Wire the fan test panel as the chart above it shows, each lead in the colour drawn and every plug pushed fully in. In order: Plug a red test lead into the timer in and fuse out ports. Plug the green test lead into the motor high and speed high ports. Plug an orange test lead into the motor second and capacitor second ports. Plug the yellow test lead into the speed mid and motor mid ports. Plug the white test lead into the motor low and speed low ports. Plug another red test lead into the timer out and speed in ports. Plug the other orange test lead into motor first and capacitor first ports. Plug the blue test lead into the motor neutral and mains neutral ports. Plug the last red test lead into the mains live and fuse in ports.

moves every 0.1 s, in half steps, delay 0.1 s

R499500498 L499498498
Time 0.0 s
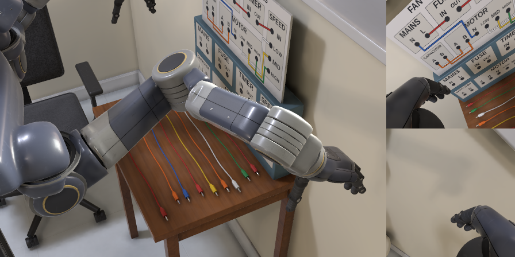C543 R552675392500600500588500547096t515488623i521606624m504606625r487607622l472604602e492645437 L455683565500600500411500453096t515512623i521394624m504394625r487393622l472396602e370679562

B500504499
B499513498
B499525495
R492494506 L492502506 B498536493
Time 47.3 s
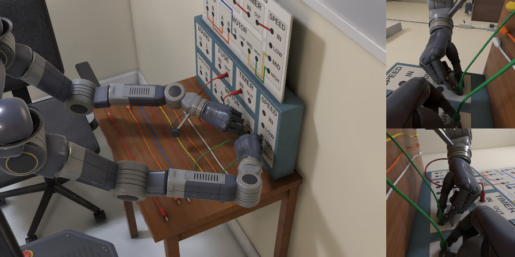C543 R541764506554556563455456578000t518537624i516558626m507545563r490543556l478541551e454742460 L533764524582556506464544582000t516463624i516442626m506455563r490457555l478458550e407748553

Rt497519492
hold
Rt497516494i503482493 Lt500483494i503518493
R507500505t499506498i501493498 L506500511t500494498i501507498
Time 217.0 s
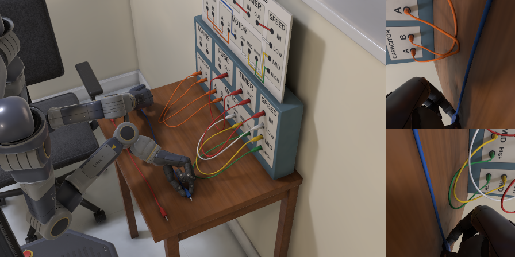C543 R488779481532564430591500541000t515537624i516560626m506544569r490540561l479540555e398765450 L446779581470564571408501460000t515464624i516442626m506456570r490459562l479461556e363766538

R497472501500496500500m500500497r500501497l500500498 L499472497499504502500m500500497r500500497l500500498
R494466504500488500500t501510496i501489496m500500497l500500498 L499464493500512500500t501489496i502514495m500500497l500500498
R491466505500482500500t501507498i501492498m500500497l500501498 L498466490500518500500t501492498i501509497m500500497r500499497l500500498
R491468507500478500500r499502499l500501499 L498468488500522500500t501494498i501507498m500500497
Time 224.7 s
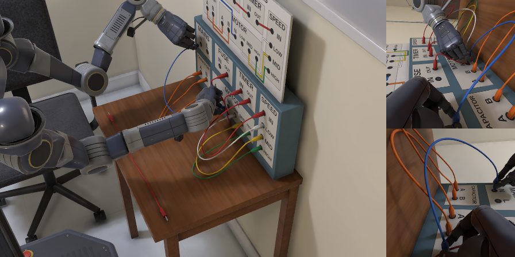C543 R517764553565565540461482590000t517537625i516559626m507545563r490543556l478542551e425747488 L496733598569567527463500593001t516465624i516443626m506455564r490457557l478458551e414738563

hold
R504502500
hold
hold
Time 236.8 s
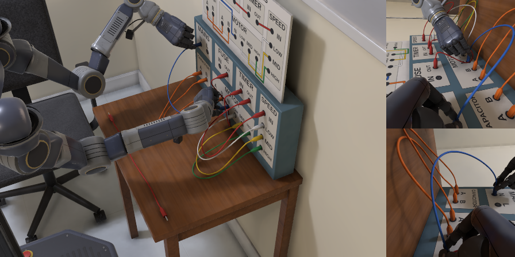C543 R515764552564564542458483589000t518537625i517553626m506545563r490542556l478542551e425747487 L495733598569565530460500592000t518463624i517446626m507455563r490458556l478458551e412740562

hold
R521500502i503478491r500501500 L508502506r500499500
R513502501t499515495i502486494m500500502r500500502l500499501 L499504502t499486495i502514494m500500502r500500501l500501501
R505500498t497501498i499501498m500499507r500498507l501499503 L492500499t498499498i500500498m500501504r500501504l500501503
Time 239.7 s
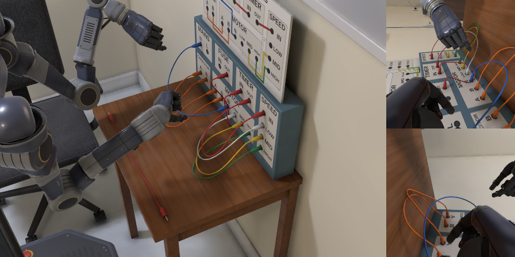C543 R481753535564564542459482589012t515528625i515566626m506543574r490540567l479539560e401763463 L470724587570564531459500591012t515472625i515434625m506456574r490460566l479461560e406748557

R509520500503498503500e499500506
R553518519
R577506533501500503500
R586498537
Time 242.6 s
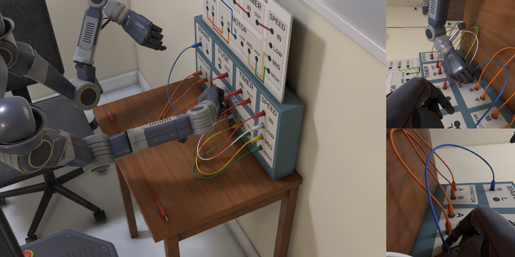C543 R518764553562565544459479589002t515534625i516559626m506543574r490540567l479539560e427745488 L470724587570564531459500591012t515472625i515434625m506456574r490460566l479461560e406748557

Rt502518494i504481493m500500497r500500497l500500497
Rt502523492i504477491l501500497
Rm500500497r500500497
Rm500500497r500500497l501501497
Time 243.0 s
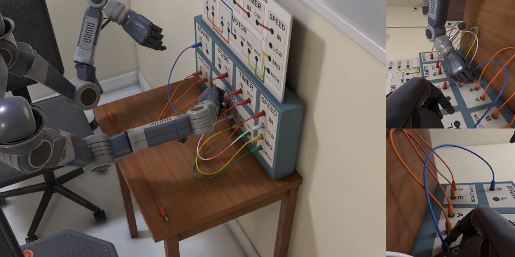C543 R518764553562565544459479589000t515536624i518557626m506544571r490540563l479539557e427745488 L470724587570564531459500591012t515472625i515434625m506456574r490460566l479461560e406748557

Rm500500497r500500497
Rm500500497r500500497l500500498
Rm500500497r500500497l500500498
hold
Rm500500497r500501497l500501498
hold
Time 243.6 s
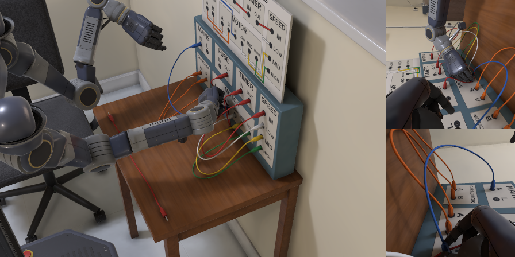C543 R518764553562565544459479589000t514536624i518557626m507544566r490540558l479540553e427745488 L470724587570564531459500591012t515472625i515434625m506456574r490460566l479461560e406748557

hold
Rm500501498r500501499l500501499
R497498497
R495498496
R493500495r499502499
R491500496
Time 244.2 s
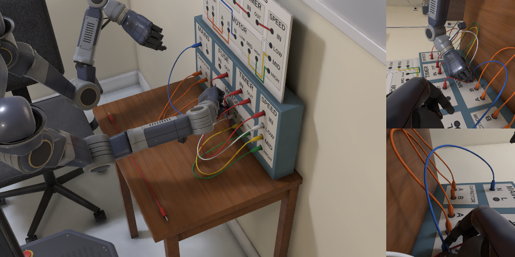C543 R518764553562565544459479589000t514536624i518558626m507545563r490541557l478541551e427746488 L470724587570565531459500591012t515472625i515434625m506456574r490460566l479461560e406748557

R489498495
R487498494
R487498494
R488498493
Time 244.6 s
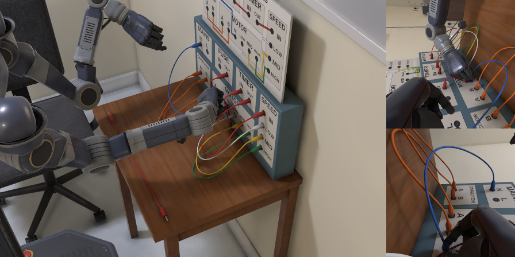C543 R517764553562565544459479589000t512537624i517558626m507545563r490543556l478541551e426746487 L470724588570565531459500591012t515472625i515434625m506456574r490460566l479461560e406748557

R489498495
R493498497
R496498498t504515495i501483493l500501500
Rt503509498i500488496
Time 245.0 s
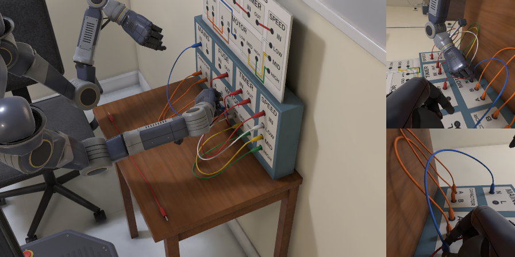C543 R515764552562565544459479589000t513537624i518558626m507545563r490543556l478541551e425747487 L470724587570564531459500591012t515472625i515434625m506456574r490460566l479461560e406748557

Rt503510497
hold
hold
hold
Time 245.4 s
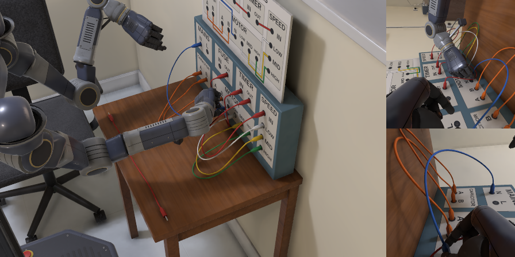C543 R515764552562565544459479589001t513536625i516558626m507545563r489543556l478542551e425747487 L470724587570564531459500591012t515472625i515434625m506456574r490460566l479461560e406748557

hold
R501498498
hold
hold
hold
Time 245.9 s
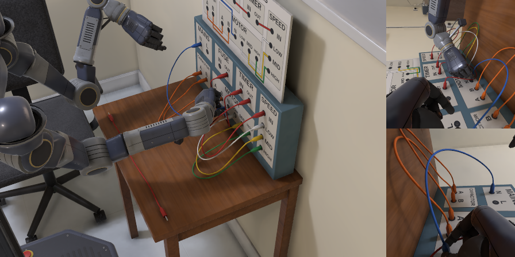C543 R515764552562565544459479589001t513536625i516558626m507545563r489543556l478542551e425747487 L470724587570564531459500591012t515472625i515434625m506456574r490460566l479461560e406748557

R500498500500504500500
R499498502499508502500t503510497
R498498504499508502500i502489496m500500501
R501498503499508502500l501499500
R502498501500506500500t502509498r500500501l501499501
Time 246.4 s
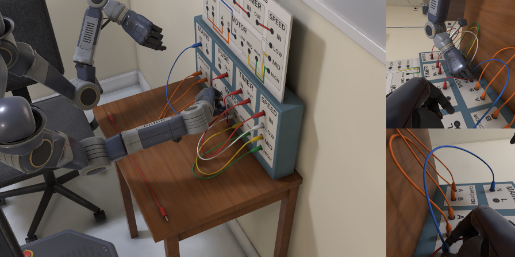C543 R515764553564566541464479591001t514535625i516558626m507545563r489543556l478542551e423747487 L470724587570564531459500591012t515472625i515434625m506456574r490460566l479461560e406748557

R504498502i501490497m500500501
R504498500t501510497i501489497
R504498500t501512496i501488496
R506498501t501514495i502486495m500500499r500500499l500500499
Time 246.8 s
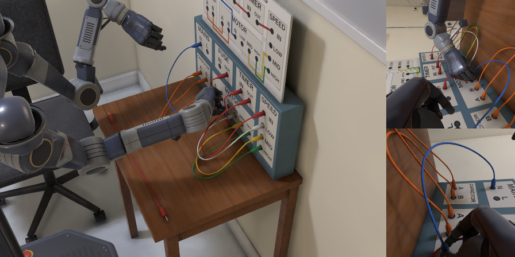C543 R516764553564566539465479591002t515535625i516557626m507545564r490543557l478541552e423747488 L470724587570564531459500591012t515472625i515434625m506456574r490460566l479461560e406748557

Rt502515495i503485494
R507498499t502517495i503484494
R509498500t502518494i503483493
R506498501
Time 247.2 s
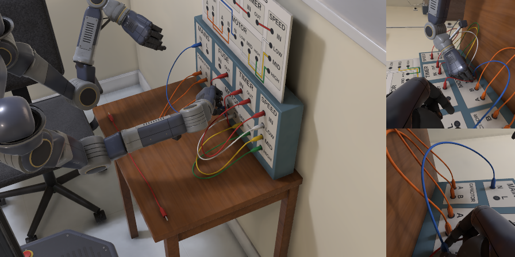C543 R517764553564566539465479591001t515535625i517557626m507545563r490543556l478541551e424747488 L470724587570564531459500591012t515472625i515434625m506456574r490460566l479461560e406748557

R504498500
R507498499
R507498499
hold
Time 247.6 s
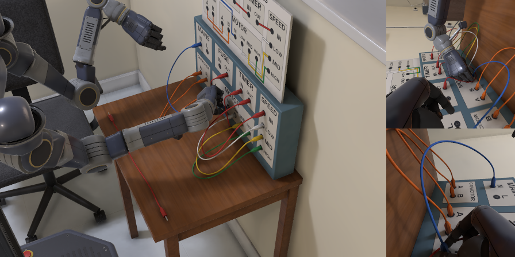C543 R517764554564566540465479591001t516535625i516556626m507545563r490543556l478541551e425746488 L470724587570564531459500591012t515472625i515434625m506456574r490460566l479461560e406748557

hold
hold
R507498499t501522492i503480492
R510498498t501523491i503479491
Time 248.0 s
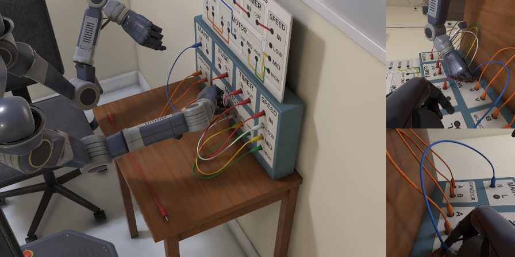C543 R517763554564566540465479591001t516535625i517556626m507545563r490543556l478541551e425746488 L470724587570564531459500591012t515472625i515434625m506456574r490460566l479461560e406748557

R512500498
R511500500
R512498503
R513498506
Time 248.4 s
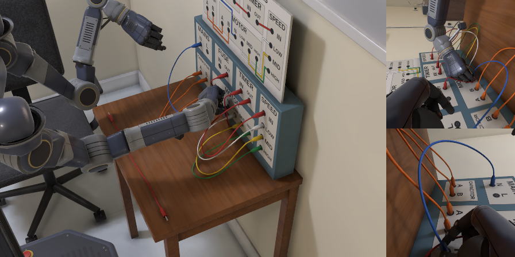C543 R518763553564566540465479591000t516536625i522556626m507545563r490543556l478541551e426746488 L469724587570564531459500591012t515472625i515434625m506456574r490460566l479461560e406748557

R514498504
R514498502
R511500500
R511498500e507490509
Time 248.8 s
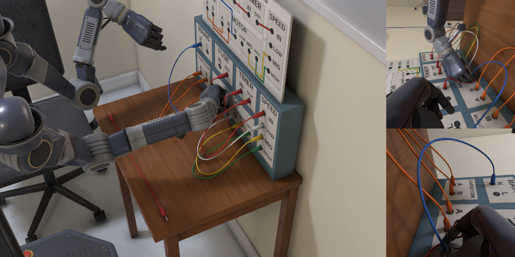C543 R519763554564566539465479591000t515536624i522557626m507545563r490543556l478541551e427745489 L470724587570564531459500591012t515472625i515434625m506456574r490460566l479461560e406748557

hold
hold
hold
R507498499t502519493i498479491
R503500497t501509497i496490496m500499505r500499502l500499501
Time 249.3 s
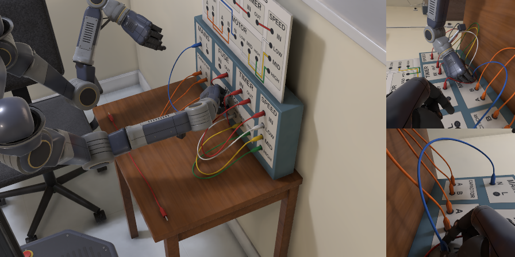C543 R519763554564566539465479591000t516537624i522557626m507545563r490543556l478541551e427744490 L470724587570564531459500591012t515472625i515434625m506456574r490460566l479461560e406748557

R494502493502498496500t500497499i496502498m500501507r500498507l501498505
R486502487502496494500t500494500i498506499m500499510r500498509l501498508
R474504484502494496500t500493500i498506499
R470504485502492496500t500495501i499505500r500500504
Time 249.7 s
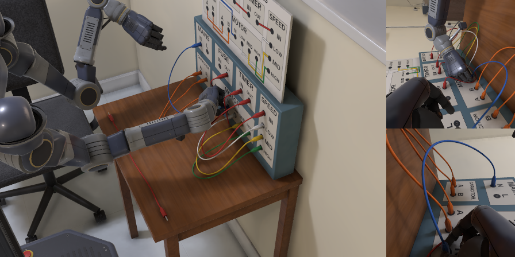C543 R517764553565564541463479590006t515532624i515562625m507544572r490540564l479539557e424747487 L470724588570565531459500591012t515472625i515434625m506456574r490460566l479461560e406748557

R480500491t500498500i499502500
R493500497i500500501
Rt500501500i500499500
hold
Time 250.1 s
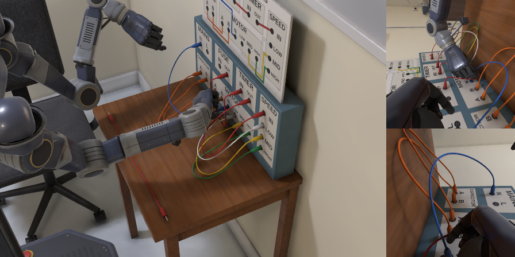C543 R514764551564563544460479589010t515529624i515565626m507543574r490540566l479539559e422749486 L470724587570564531459500591012t515472625i515434625m506456574r490460566l479461560e406748557

Rt500503501i500495500
Rt500504500
Rt500505500i500495500
Rt500506500i501493500
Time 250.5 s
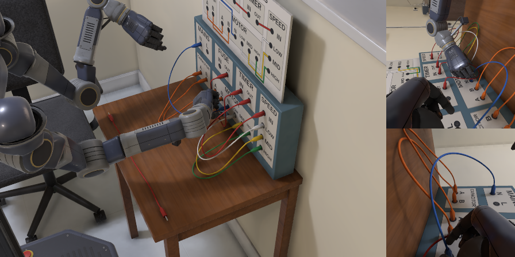C543 R514765551564563543460479589006t515532625i515561626m507543574r490540566l479539559e422749486 L470724587570564531459500591012t515472625i515434625m506456574r490460566l479461560e406748557

Ri501494500
Rt500505500i501493500
Rt500505500i500499499
R503498499
